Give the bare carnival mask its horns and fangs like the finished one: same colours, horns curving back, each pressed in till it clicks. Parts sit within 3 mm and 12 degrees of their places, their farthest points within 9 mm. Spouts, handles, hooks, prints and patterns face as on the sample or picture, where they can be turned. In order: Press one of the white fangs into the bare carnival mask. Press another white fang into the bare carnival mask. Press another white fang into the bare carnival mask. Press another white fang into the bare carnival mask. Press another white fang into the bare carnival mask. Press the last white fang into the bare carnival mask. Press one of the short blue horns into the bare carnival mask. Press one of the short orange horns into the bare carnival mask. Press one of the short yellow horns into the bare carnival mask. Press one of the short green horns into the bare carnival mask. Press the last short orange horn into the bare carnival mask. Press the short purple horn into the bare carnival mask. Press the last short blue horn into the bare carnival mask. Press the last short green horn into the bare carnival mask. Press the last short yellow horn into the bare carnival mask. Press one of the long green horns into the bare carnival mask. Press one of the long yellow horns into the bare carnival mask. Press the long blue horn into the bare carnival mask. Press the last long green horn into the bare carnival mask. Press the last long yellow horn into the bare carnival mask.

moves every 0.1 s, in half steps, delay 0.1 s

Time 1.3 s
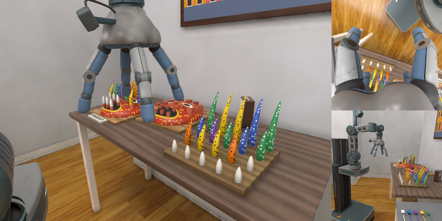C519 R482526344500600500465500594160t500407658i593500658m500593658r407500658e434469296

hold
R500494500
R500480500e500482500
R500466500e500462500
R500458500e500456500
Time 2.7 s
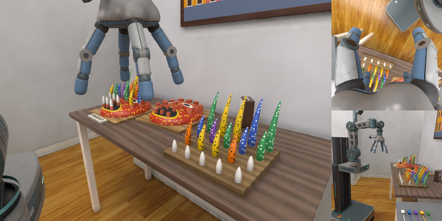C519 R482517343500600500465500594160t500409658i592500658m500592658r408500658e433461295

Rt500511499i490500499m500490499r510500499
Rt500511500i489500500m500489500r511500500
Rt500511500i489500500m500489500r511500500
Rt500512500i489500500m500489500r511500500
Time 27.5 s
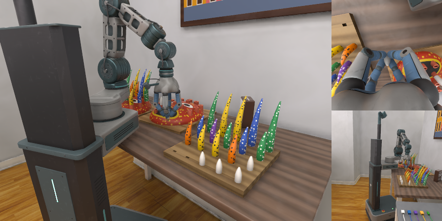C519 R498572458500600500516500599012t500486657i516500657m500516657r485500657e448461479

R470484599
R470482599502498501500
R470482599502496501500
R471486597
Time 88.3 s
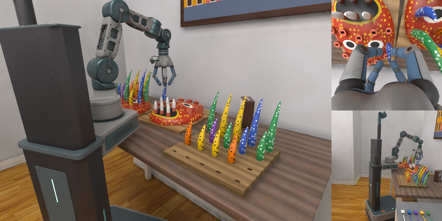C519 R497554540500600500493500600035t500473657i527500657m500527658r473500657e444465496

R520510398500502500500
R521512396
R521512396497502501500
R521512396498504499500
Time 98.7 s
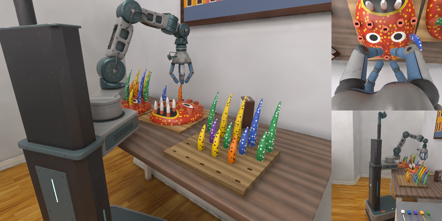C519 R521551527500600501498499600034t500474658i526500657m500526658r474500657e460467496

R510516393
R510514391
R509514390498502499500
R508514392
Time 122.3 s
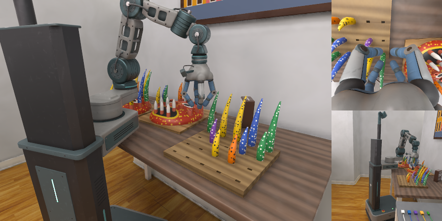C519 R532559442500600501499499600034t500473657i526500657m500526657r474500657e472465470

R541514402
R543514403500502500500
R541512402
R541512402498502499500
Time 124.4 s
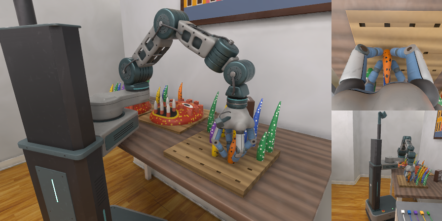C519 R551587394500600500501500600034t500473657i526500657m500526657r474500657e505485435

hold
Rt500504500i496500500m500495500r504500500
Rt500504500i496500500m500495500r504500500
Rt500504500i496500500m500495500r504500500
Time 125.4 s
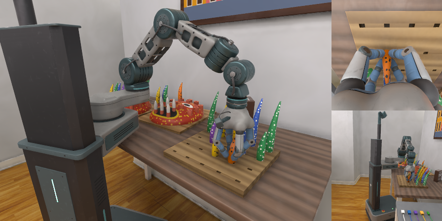C519 R551587394500600500502500600019t500480657i520500657m500519657r481500657e505485435

R500476500r530500480
R499450502
R498422508
R496408521
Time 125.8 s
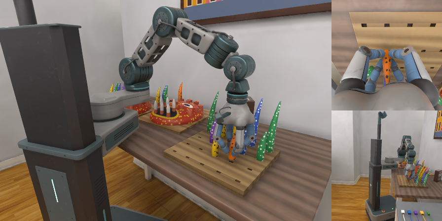C519 R551582394500600500502500600018t500481656i519500657m500518657r482500656e503483436

R494408542
R491418563502498501500
R487438583
R485458596500498500500
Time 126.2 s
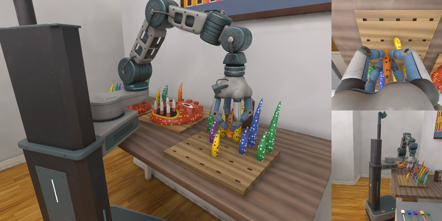C519 R550563402500600500501500600018t500481656i519500657m500518657r482500656e496474445

R484476606
R483488608502498501500
R484494606502498501500
R484496606
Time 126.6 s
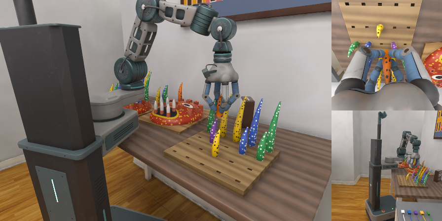C519 R546556424501600500500500600018t500481656i519500657m500518657r482500656e487469459

R483496608500498500500
R483496608502496501500
R483496608
R483498608501498503500
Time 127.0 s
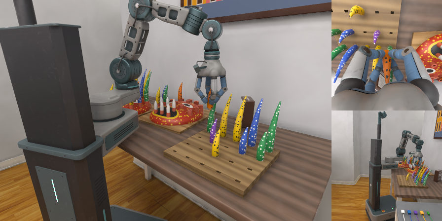C519 R543556448501600500498500600018t500481656i519500657m500518657r482500656e478466470

R483498608500498500500
R485496609500496500500
R486496607e476504535
R484496606e478508534
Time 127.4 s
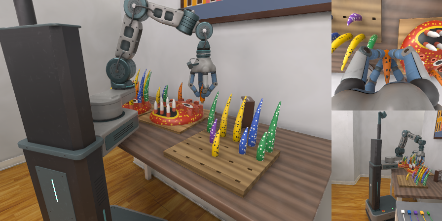C519 R539555471500600500497500600018t500481656i519500657m500518657r482500656e471465478

R483496608502498501500
R483496608
R484498606500498500500
R483498608
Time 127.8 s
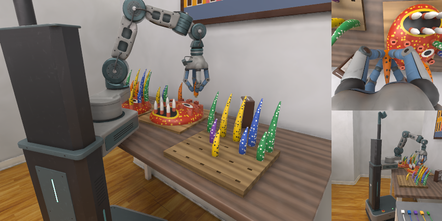C519 R535554495500600500495500600018t500481656i519500657m500518657r482500656e467466486

R483504608503498499500
R486510603
R488518586504498500500
R492528565
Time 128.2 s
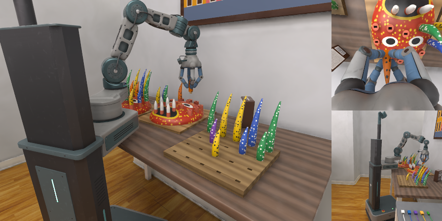C519 R532555518500600500494500600018t500481656i519500657m500518657r482500656e467468493

R496528538504498502500
R498524517
R500514504503500499500
hold
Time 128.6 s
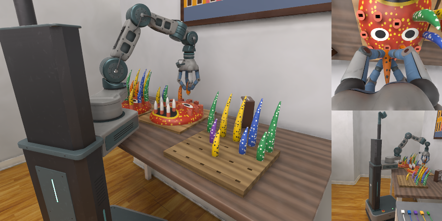C519 R530561528499600502493498600018t500481656i519500657m500518657r482500656e470471497

hold
hold
hold
R500508500499502502500
R499516502
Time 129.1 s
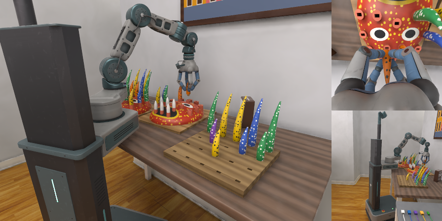C519 R530561528500600502493497600018t500481656i519500657m500518657r482500656e470471497

R499520502497502501500
R497520501t500519489i468500479m501468479
R497518501
R500514500
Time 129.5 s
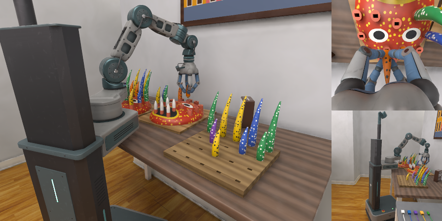C519 R530565528499600501495499600018t500481656i519500657m500518657r482500656e471472498

R502512501
R500512500
R500512500
R500514500
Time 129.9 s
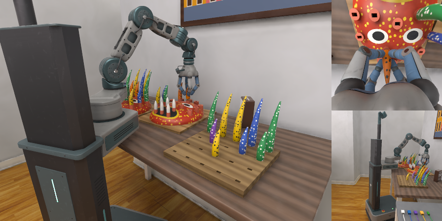C519 R530568528499600501495499600018t500481656i519500657m500518657r482500656e472473499

R500514500
R500516500
R500518500
R500520500
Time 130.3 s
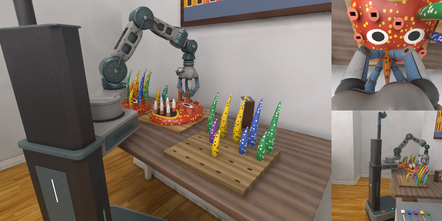C519 R530570528499600501495499600018t500481656i519500657m500518657r482500656e473473499

R500520500
hold
hold
R500508500
R500498500
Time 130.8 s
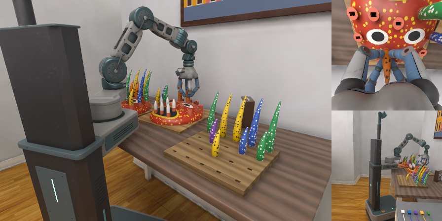C519 R530571528499600501495499600018t500481656i519500657m500518657r482500656e473473499

R500498500
Rt500516492i476500486m500475485r523500486
Rt500505498i491500496m500491496r508500496
R500500500t500499500i501500500m500501500r499500500
Rt500497500i503500500m500503500r497500500
R500494500t500496500i504500500m500504500r496500500
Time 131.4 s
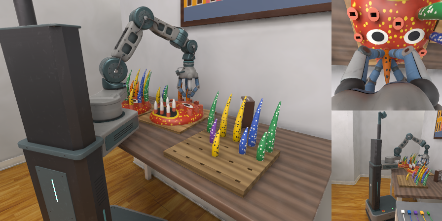C519 R530570528499600501495499600022t500479657i521500657m500520657r480500657e473473499

R500474500498500499500
R502448501t500499500m500503500r497500500
R503426504499502497500t500499500i502500500m500504500r497500500
R504416500t500498501i502500500r497500501
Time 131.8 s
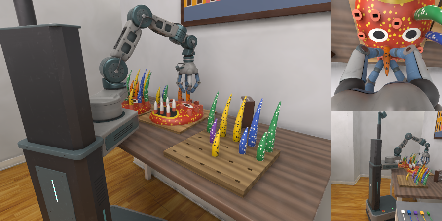C519 R530563529500600500495500600028t500476657i524500657m500523657r477500657e471472499

R500432482
R497460458
R494488428m500501500r499500500
R493508404499502502500i501500500r499500500e475490469
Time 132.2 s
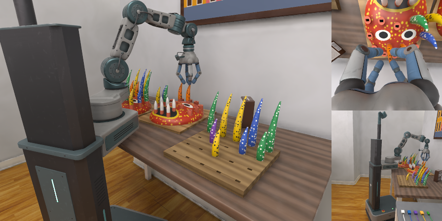C519 R530550523501600500496500600033t500474657i526500657m500526657r474500657e466468495

R492516393
R491518390500502500500
R496518388
R498518389497502501500
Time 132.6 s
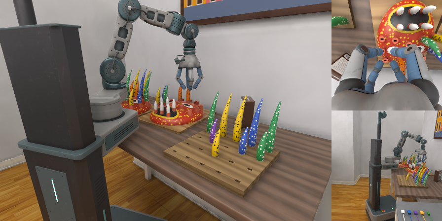C519 R528554499500600501497499600034t500474657i527500657m500527657r474500657e461465487

R502518389497504501500
R509520390
R517518392
R523518393500502500500
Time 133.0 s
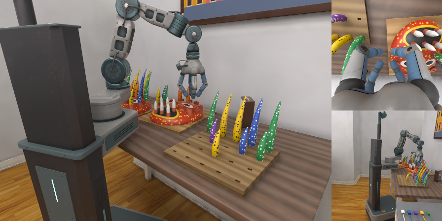C519 R530558475500600501499499600034t500474657i527500657m500527657r473500657e463464481

R527518393500504500500
R532518393
R536518395498502499500
R538518398
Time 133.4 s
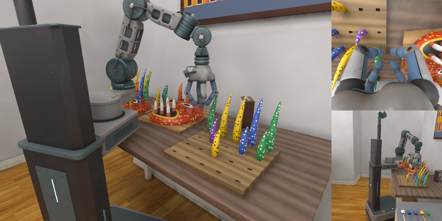C519 R536562452500600501500499600034t500474657i527500657m500527657r473500657e473465473

R535520404498502499500
R531526413
R521542441
R508560471
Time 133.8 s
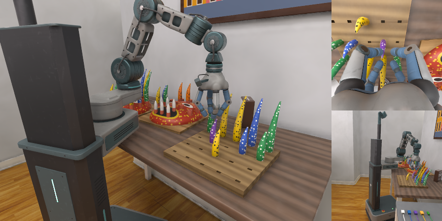C519 R543567432500600501501499600034t500474657i527500657m500527657r473500657e485469463

R500568491
R497564496498502499500e521526490
R498554499
R497542501
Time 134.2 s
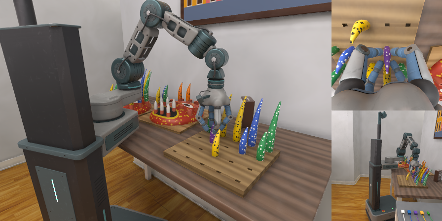C519 R544581430500600500502500600034t500474657i527500657m500527657r473500657e491474458

R498530499
R498520499500500500500
R500508500
hold
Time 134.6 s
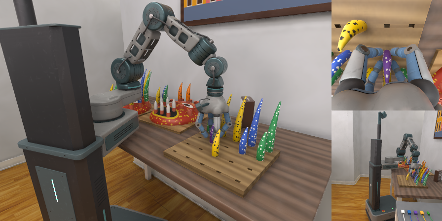C519 R543587429500600500502500600034t500474657i527500657m500527657r473500657e494477457

R500500500
hold
Rt500505500i496500500m500495500r505500500
hold
Rt500505500i496500500r505500500
Rt500505500i496500500m500495500r505500500
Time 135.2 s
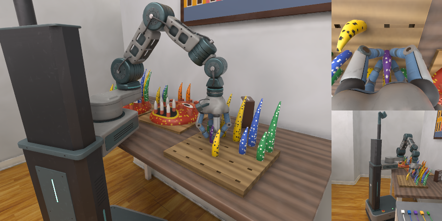C519 R543587429500600500502500600026t500478658i524500657m500523657r477500657e494477457

Rt500505500i496500500m500495500r505500500
Rt500501500i496500500m500499500r505500500
Rt500504498i495500498m500494497r506500497
Rt500513493i483500491m500481490r518500490
Rt500521488i471500482m500469481r529500481
Rt500523486i468500479m500466478r532500478
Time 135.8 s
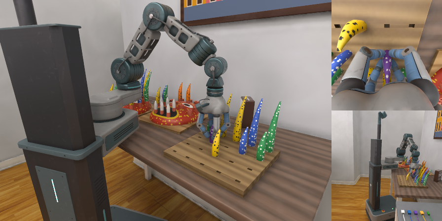C519 R543587430500600500502500600020t500481657i520500657m500521657r481500657e494477457

R500496500t500521488i469500480r531500480
R500478500
R496460504
R481458520
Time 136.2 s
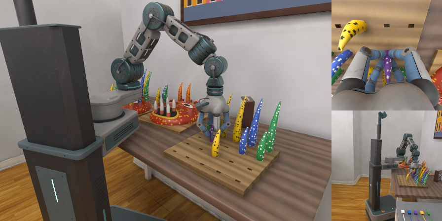C519 R543585430500600500502500600018t500483656i519500657m500520657r482500657e493476457

R460464538
R446468558500498500500
R437470571
R441472585500498500500
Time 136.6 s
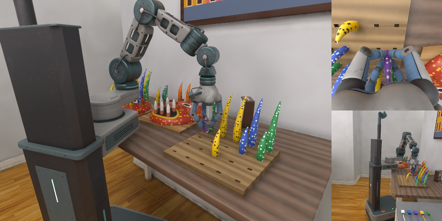C519 R536577437501600500501500600018t500483656i519500657m500520657r482500657e483470464

R451474592501496503500
R460474596501496503500
R466474597
R472474600500496500500
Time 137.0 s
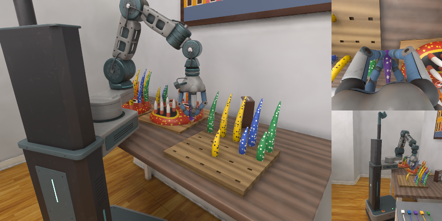C519 R525571456500600500499500600018t500483656i519500657m500520657r482500657e468465474

R475474602
R477474603502496501500
R477474603502496501500
R480474602502496501500
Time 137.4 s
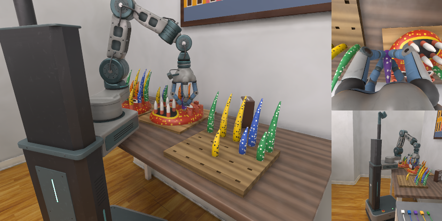C519 R519565478501600500497500600018t500483656i519500657m500520657r482500657e457463482

R482474603502496501500
R482478601502496501500
R482482598
R485488587504498502500
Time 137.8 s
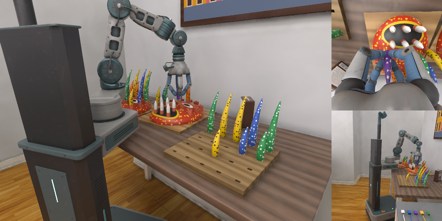C519 R514560501500600500494500600018t500483656i519500657m500520657r482500657e451463486

R487496570
R492506547504498500500
R495510527
R499506511502500501500t500520489i469501479r530501480
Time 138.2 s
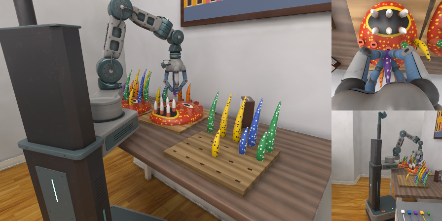C519 R511559516500600501493499600018t500483656i519500657m500520657r482500657e451464490

hold
hold
hold
hold
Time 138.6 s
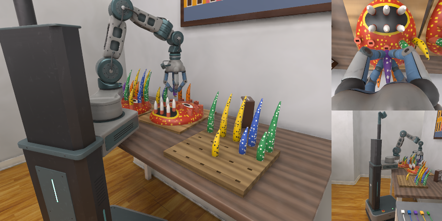C519 R511560518499600502493498600018t500483656i519500656m500520657r482500657e452464490

hold
R501510498
R501518498
R501520498
R501520498503500499500
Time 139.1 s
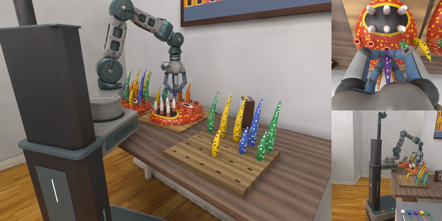C519 R511562517499600502493498600018t500483656i519500656m500520657r482500657e453464491

R500518500i469501479r530501480
R500514500i469501479r530501480
R500512500i469501479r530501480
R500512500i469501479r530501480
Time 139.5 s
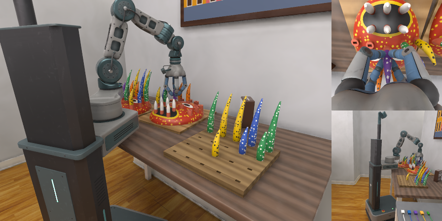C519 R511566517499600503493497600018t500483656i519500656m500520657r482500657e454465491

R500514500t500519489i469501479m501466477r530501480
R500514500i469501479m501466477r530501480
R500514500i469501479m501466477r530501480
R500514500i469502479m501467478r530502480
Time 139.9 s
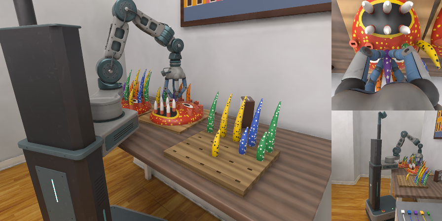C519 R511569517499600503493497600018t500483656i519500656m500520657r482500657e455465491

R500520500i469502479m501467478r530502480
R500522500i469502479m501467478r530502480
Rt500521488i469500481m500468479
hold
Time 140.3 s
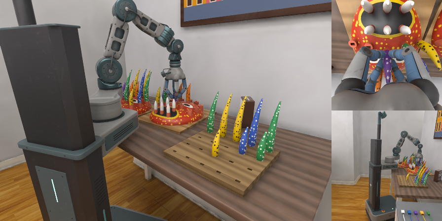C519 R511569517500600504493496600018t500483656i519500656m500520657r483500656e456465492

R500520500
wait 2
R500510500
R500500500
R500500500
Rt500516492i476500487m500475486r524500486
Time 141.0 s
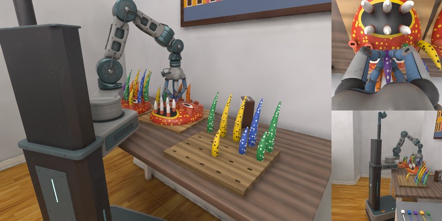C519 R511569517500600503493497600018t500483656i520500656m500520657r483500656e455465491

Rt500506497i491500496m500491496r508500496
Rt500499500i501500500m500501500r499500500
Rt500497500i503500500m500503500r497500500
R500496500498500499500t500495500i505500500m500505500r495500500
R502476501496500500500
R501450503496500500500t500497500i502500500
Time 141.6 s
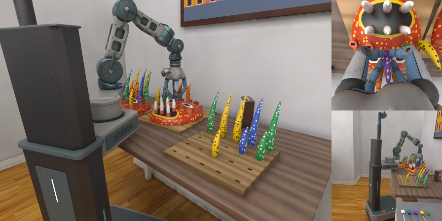C519 R511569517500600503493497600025t500479656i523500657m500524657r479500657e455465492

R504422502496502498500t500497500m500501500r497500500
R505406498t500497501i501500501
R513412484r498500501
R523432464r498500501
